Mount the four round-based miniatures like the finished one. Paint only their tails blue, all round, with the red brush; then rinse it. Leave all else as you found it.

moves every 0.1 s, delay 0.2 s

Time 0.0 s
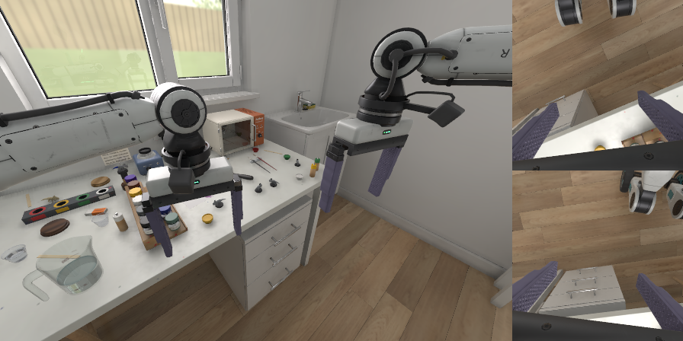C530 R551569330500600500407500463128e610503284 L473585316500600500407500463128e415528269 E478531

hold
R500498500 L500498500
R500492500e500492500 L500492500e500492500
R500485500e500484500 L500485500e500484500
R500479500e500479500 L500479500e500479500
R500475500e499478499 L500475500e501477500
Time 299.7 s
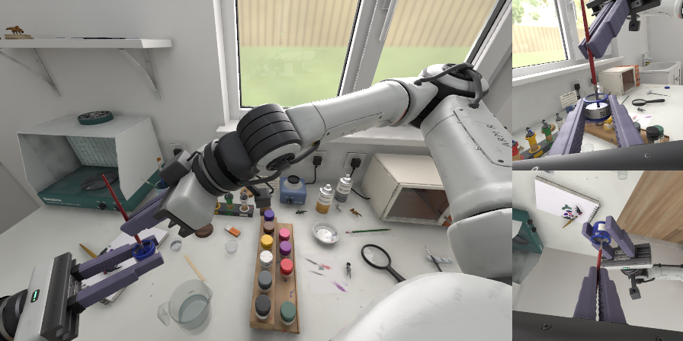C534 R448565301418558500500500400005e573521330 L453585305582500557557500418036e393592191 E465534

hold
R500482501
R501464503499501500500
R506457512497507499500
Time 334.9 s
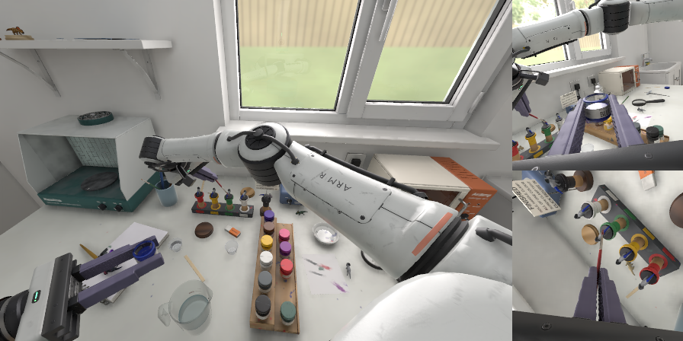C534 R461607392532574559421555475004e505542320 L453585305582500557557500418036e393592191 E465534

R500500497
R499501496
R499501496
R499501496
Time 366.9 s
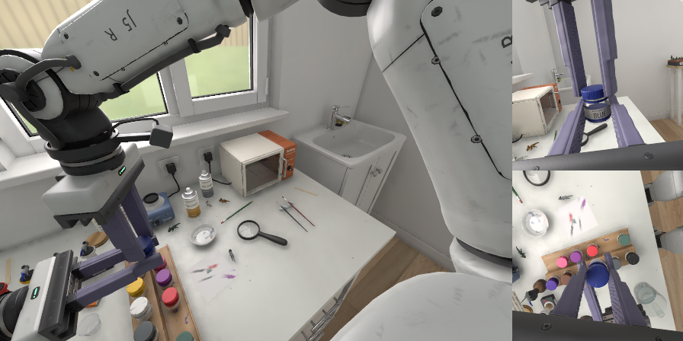C534 R448579301499600499513499401035e519485298 L453585305584500554554500416036e393592193 E465534

hold
B499500508
R500500501 B496500523
L498500500 B493500540
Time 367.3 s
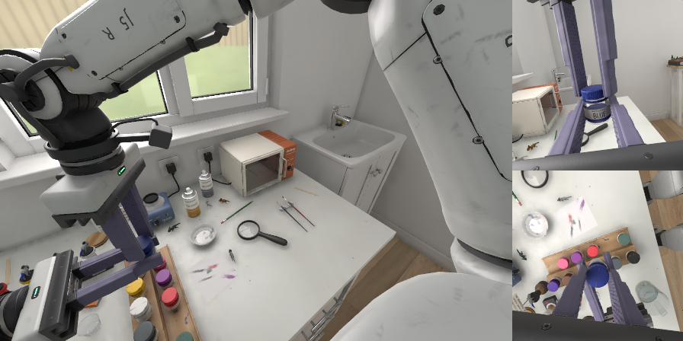C534 R448579301499600499511499401035e519485297 L453585305584500555555500416036e392592193 E465534

R499500499 B490500553
R499500500501503500500 B489499560
L498500500 B489499561
B490499555
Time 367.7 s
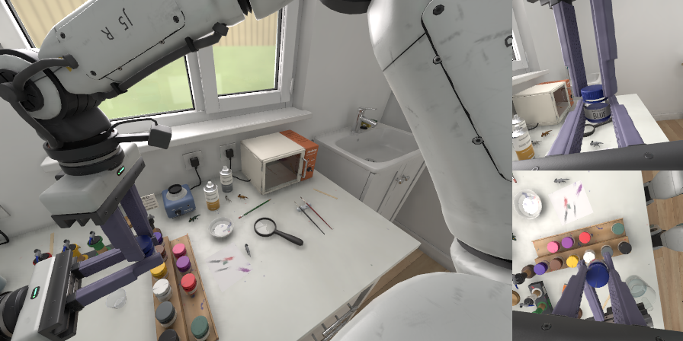C534 R448579301499600499511499401035e520485297 L453585305584500555555500416036e392592196 E465534

B492500544
B495500528
L500501502 B499500511
R502501502
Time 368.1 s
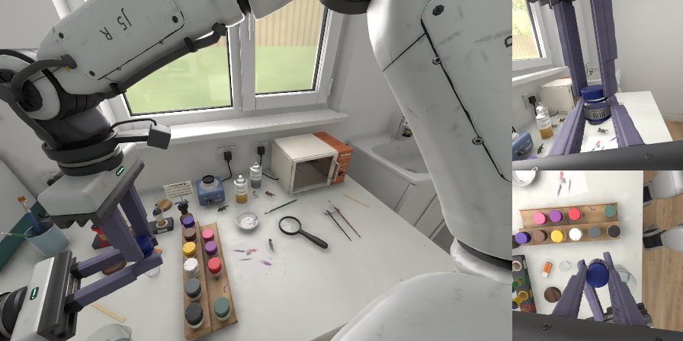C534 R448579301499600500511500401035e519485297 L453584305583500555555500417036e392592194 E465534

L500501502
hold
hold
R500500501
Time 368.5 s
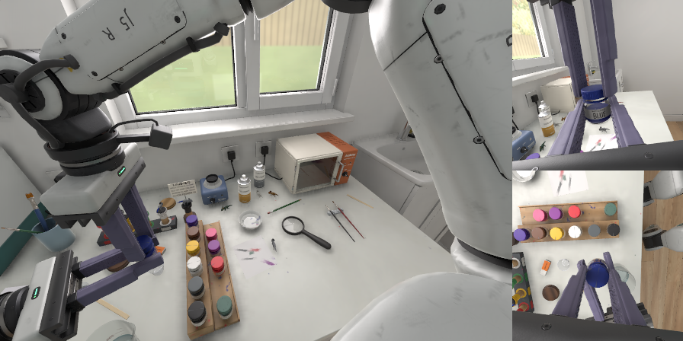C534 R448579301499600499511500401035e519485296 L453585305584500555555500416036e393592193 E465534

hold
hold
R500500500500501500500 L500500500500500500524
hold
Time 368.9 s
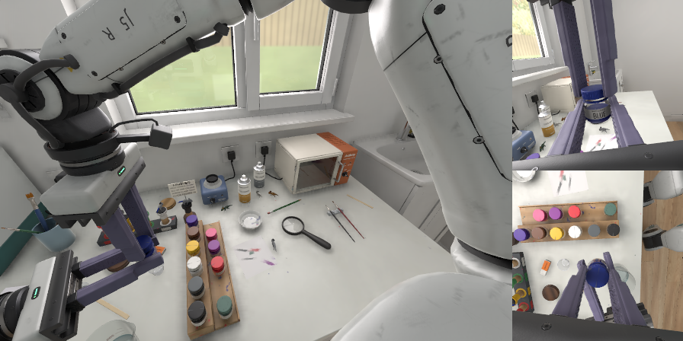C534 R448579301499600499511500401035e519485297 L453585305583500555555500417036e393592193 E465534

hold
hold
hold
R500500500500499500500
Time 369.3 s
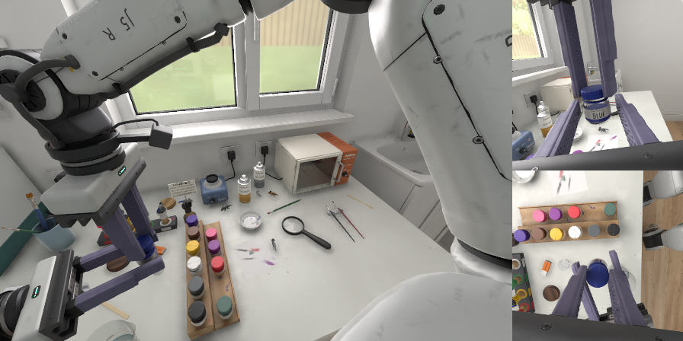C534 R448579301499600499510500401035e519485297 L453585305584500554554500416060e393592193 E465534

R503500502
R515500510
R528500519500497500500
R537504524500487500500
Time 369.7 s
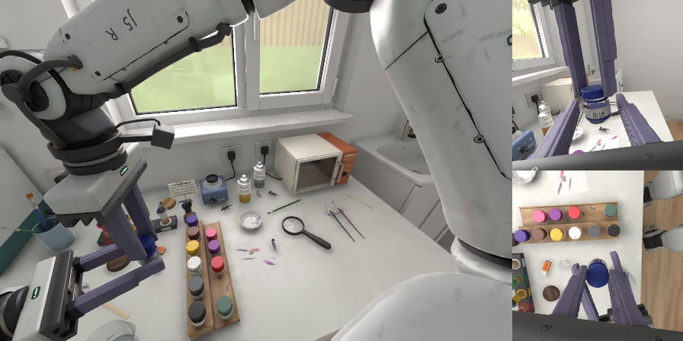C534 R450579302499600500511500401035e519485297 L453585305583500555555500417060e393592193 E465534

R539509525500475500500
R530514517500463500500
R519517508501455499500e519520529
R511518503501453499500e512524529
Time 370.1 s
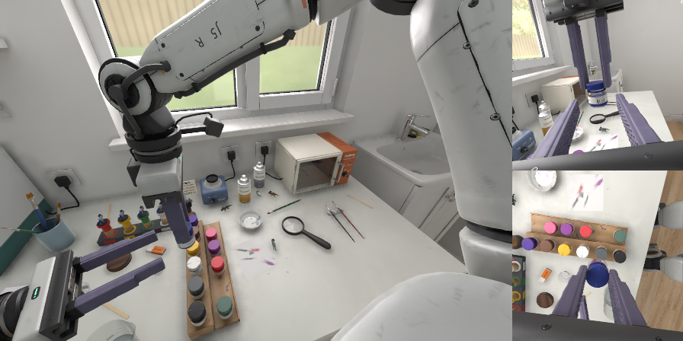C534 R465582312498600499537500407035e533484304 L453585305583500555555500417060e393592193 E465534

R507519502500452500500
R506519500500452500500
R505518499501452500500
R505518499501452500500
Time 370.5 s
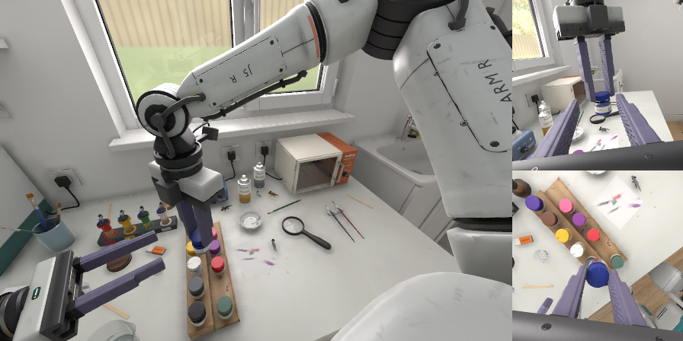C534 R470590314500600499590500456035e540494316 L453585305583500555555500417060e393592193 E465534

R505518499500452500500
R505520499500452500500
R505523500500452500500e502517510
R505528499500452500500
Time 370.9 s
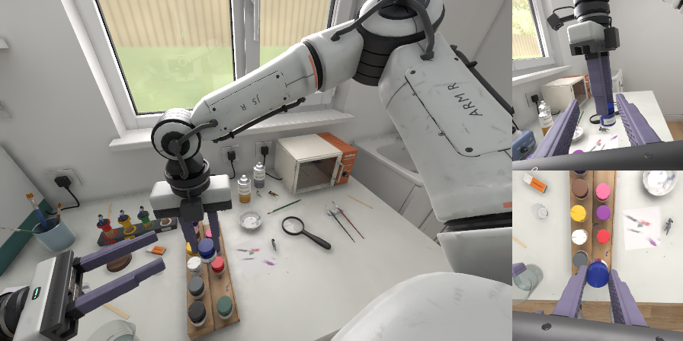C534 R472599313500600500596500528035e541502323 L453585305583500555555500417060e393592193 E465534

R504532499500455500500
R503535499500467500500
R503533499500480500500
R501519499500491501500
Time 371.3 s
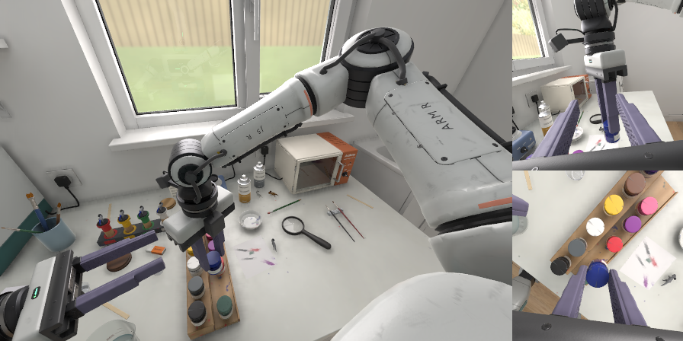C534 R474611313500600500557500582035e541511328 L453585305583500555555500417060e393592193 E465534

hold
R500500500500500500500
hold
R500502500
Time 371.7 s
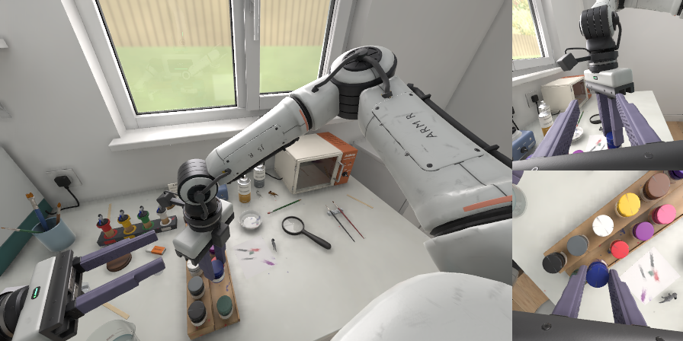C534 R475618313499600500546500589035e539516330 L453585305583500555555500417060e393592193 E465534

R500511501500500499500
R500521501
R500524500
R500523500
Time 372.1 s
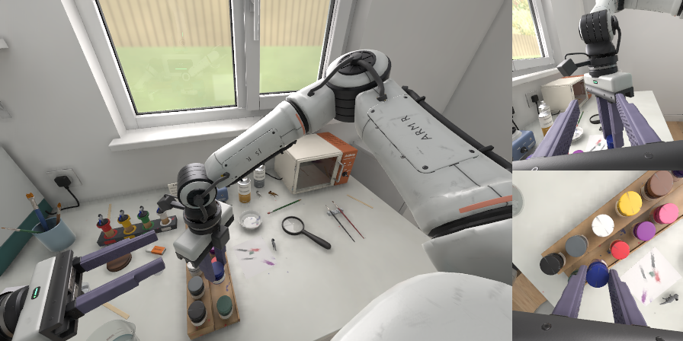C534 R475622313501600500546500589035e538518330 L453585305583500555555500417060e393592193 E465534

R500523500
R499521500e498520505
R500515500
R500509501
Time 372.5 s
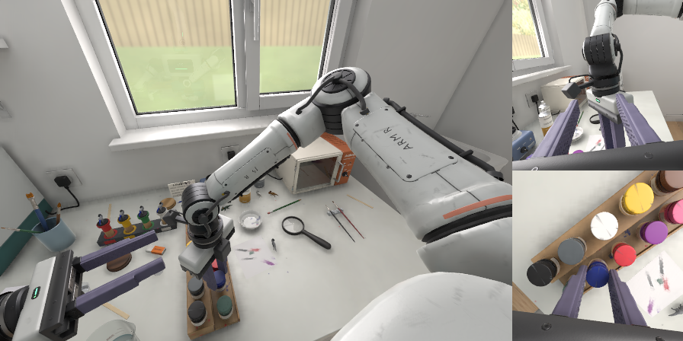C534 R475633313501600500545500589035e535523331 L453585305583500555555500417060e393592193 E465534

R500504501
hold
hold
R500501499500499500510
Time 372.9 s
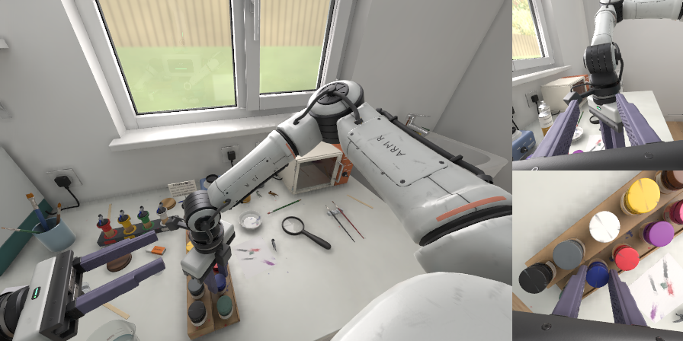C534 R474636313501600500546500589035e535528332 L453585305583500555555500417060e393592193 E465534

R500501499500499500508
hold
hold
R500496500
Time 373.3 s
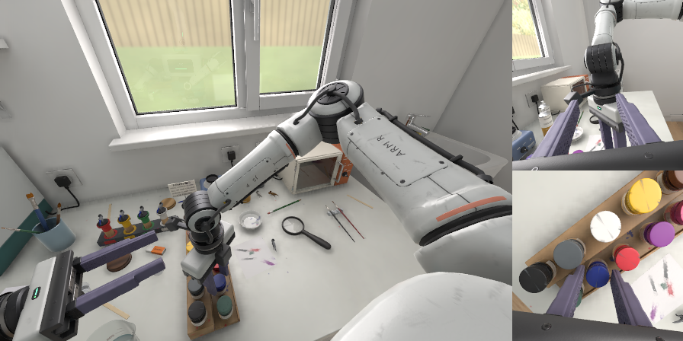C534 R474636313501600500545500589045e534528332 L453585305583500555555500417060e393592193 E465534

R500483500
R500470501
R500461500
R500457500
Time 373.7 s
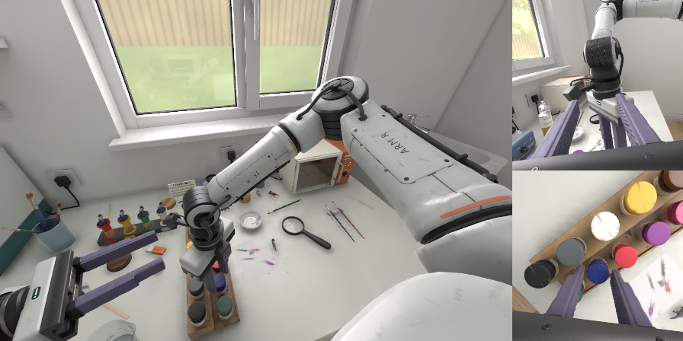C534 R475631313500600500545500589043e536527332 L453585305583500555555500417060e393592193 E465534

R500456500
R500458500
R500466500
R500475500e504487495
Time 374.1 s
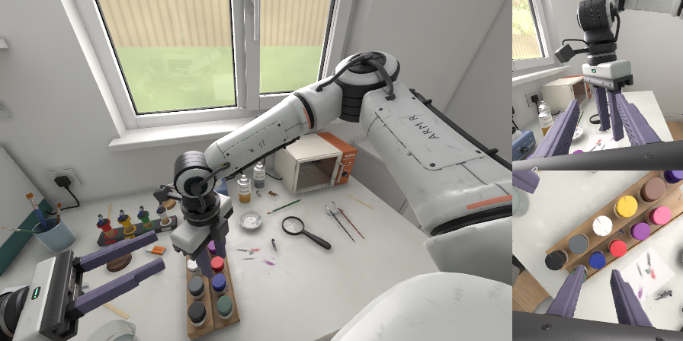C534 R475612313500600500545500589043e541518331 L453585305583500555555500417060e393592193 E465534

R500487500
hold
hold
hold
